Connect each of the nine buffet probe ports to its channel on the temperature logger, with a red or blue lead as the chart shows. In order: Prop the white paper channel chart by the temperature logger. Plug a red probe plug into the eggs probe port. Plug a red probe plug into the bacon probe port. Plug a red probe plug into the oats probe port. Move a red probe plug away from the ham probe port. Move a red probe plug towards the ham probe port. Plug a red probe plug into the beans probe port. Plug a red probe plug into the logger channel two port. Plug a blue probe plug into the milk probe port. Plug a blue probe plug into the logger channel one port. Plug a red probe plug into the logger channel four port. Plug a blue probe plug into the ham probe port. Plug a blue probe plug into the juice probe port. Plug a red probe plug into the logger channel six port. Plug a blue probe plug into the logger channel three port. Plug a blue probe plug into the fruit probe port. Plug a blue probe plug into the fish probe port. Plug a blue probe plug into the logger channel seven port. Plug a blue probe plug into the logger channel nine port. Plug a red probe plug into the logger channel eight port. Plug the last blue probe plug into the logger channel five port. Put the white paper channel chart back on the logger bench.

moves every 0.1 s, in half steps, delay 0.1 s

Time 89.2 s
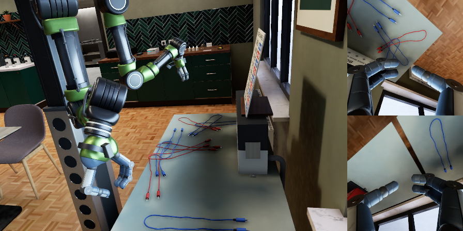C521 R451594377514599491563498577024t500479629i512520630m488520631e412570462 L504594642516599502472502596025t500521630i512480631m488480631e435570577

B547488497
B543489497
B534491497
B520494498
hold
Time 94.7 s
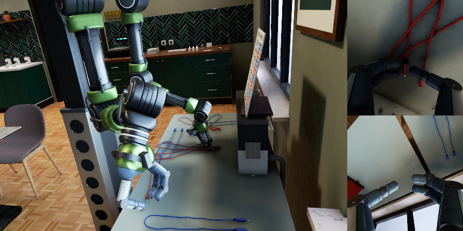C521 R473595364513599491564498577024t500479629i512520630m488520631e433570450 L521667556513599499460507591017t500518628i512483631m488483630e448570564

L487510525
L487510523
L491514516
L492512510i500501500
Lt500501501
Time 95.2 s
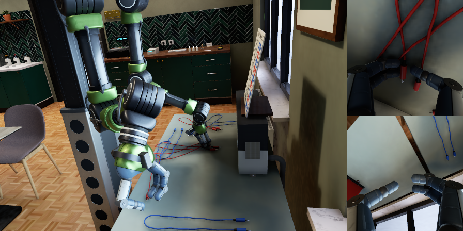C521 R473595364513599491564498577024t500479629i512520630m488520631e433570450 L519669560514599498460507591018t500517629i512482630m488483631e447570564

Li500502501
Lt500502502i500502502
hold
Lt500503502i500503502
L495510505
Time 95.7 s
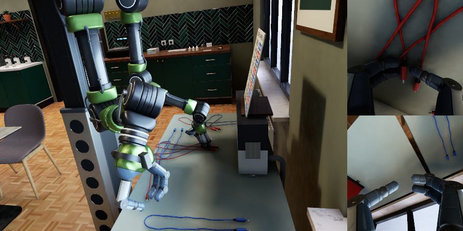C521 R473595364513599491564498577024t500479629i512520630m488520631e433570450 L519669560514599498460507591017t500516628i512482630m488483631e446570564

L495512505t500504503i500503502
hold
hold
Lt500504503i500503502
hold
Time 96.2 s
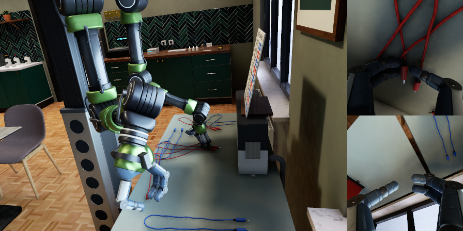C521 R473595364513599491564498577024t500479629i512520630m488520631e433570450 L519669560514599498460507591017t500517629i512483630m488483631e447570564

Lt500505503
hold
Lt500499502i500501501m500505499
Lt500497502i500500501
Lt500496501m500505500
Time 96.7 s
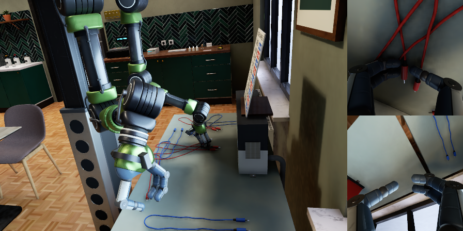C521 R473595364513599491564498577024t500479629i512520630m488520631e433570450 L519669560514599499460507591014t500515629i512482630m488486630e447570564

Lt500496501i500500501m500505500
Lt500498501i500500501m500500501
Lt500496498i500504499m500504498
Lt500491494i500509497m500508495
Lt500488491i500512496m500512493
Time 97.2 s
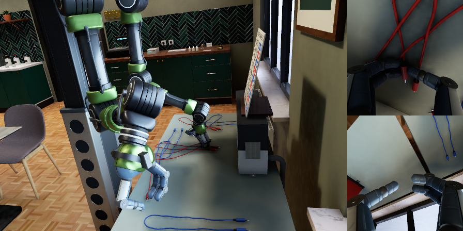C521 R473595364513599491564498577024t500479629i512520630m488520631e433570450 L519669561514599498460507591009t500511628i512482629m488487631e446570564

Lt500489493
hold
Li500507499
hold
hold
hold
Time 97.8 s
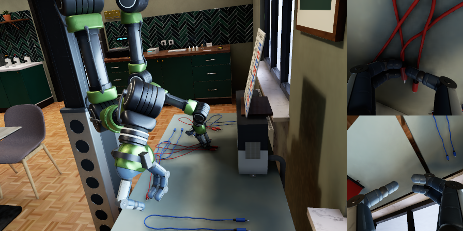C521 R473595364513599491564498577024t500479629i512520630m488520631e433570450 L519670560514599498460507591005t500508625i512486627m488487631e447570564

L495502503
hold
L497500503
L497498503
L497496503
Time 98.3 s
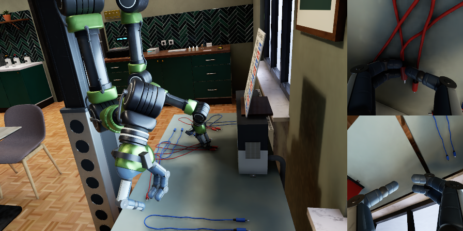C521 R473595364513599491564498577024t500479629i512520630m488520631e433570450 L519669560513599498460507591004t500508625i512486628m488487631e446570564

L497492503
L497486503
L498464500t500494498i500505498m500511494
L501442504500502498500t500495499m500510495
L516422515500512498500t500495498i500505498
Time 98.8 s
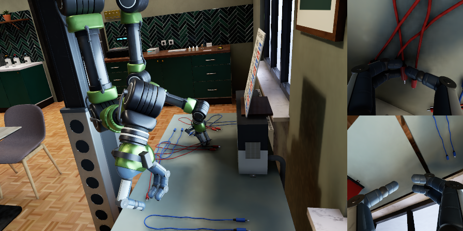C521 R473595364513599491564498577024t500479629i512520630m488520631e433570450 L519666561513599499460507591004t500508626i512487629m488487632e445570564

L536412533498526498500t500494497
L566412558498548498500
L591422581498566498500t500493496m500511494
L609448599498580498500t500491495i500507497m500512493
L618476610498586500500t500490494i500508496m500513492
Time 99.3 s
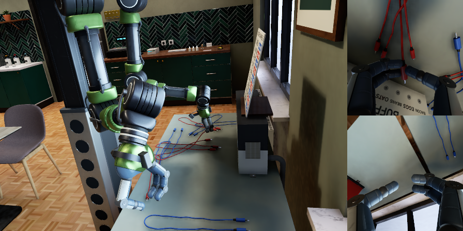C521 R473595364513599491564498577024t500479629i512520630m488520631e433570450 L532649571513599491492510599004t500508626i512487629m488487632e444569563

L613510607500582500500
L602534595502572498500t500490494i500509496m500514492
L583546564502552498500
L566546533
L551540507
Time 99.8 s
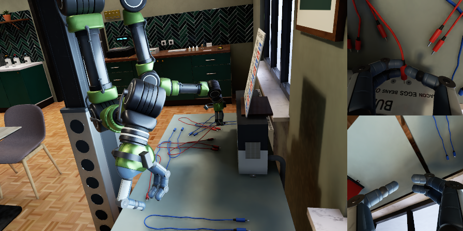C521 R473595364513599491564498577024t500479629i512520630m488520631e433570450 L551653587507599486534511593003t500507626i512487630m488487632e458570563

L540534497
L527524494500502498500
L518514496t500494497i500506496m500512493
L508508498i500506497m500511494
L504502499
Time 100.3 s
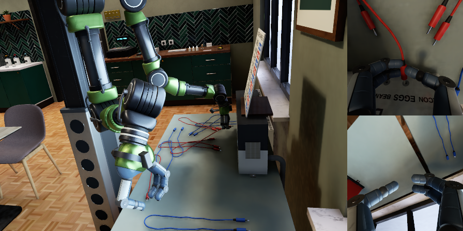C521 R473595364513599491564498577024t500479629i512520630m488520631e433570450 L558659587507599486538511592004t500508626i512487630m488487632e468569565

Lt500494497
hold
hold
L502504500501500506500
L506508499504500511500
L510510498505500515500
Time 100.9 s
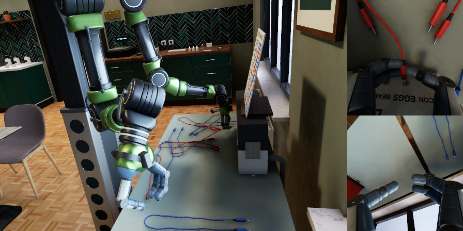C521 R473595364513599491564498577024t500479629i512520630m488520631e433570450 L558660587507599486538511592004t500508627i512487630m488487632e469569565

L514508497505500515500
L514506499503500514500
L516500497
L518498496
L517496494
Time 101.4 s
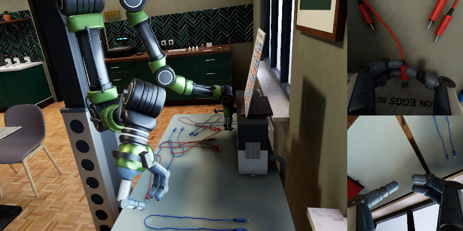C521 R473595364513599491564498577024t500479629i512520630m488520631e433570450 L561661586497599489537512592004t500508627i512487630m488487632e479567566

L514496497
L508496498
Lt500493496i500507496m500512493
Lt500494497i500506496m500511493
hold
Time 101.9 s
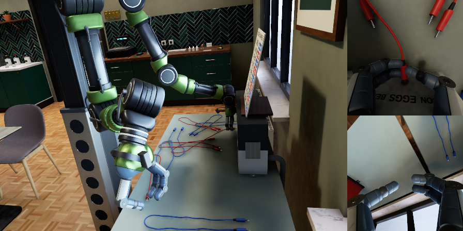C521 R473595364514599491564498577024t500479629i512520630m488520631e433570450 L562661586497599489536512592004t500508627i512487630m488487632e481566566

hold
L516494499t500492495i500508495m500513492
L524492497
L534492497t500491495m500514492
L542490497
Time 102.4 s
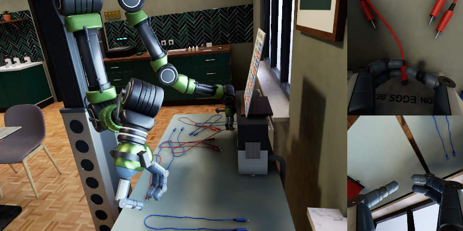C521 R472595364514599491564498577024t500479629i512520630m488520631e433570450 L562661586496599488536512592004t500508626i512487629m488487632e482566566

L546488496
L549488498501502496500
R516504499 L512508499500500502500 B500500500
hold
hold
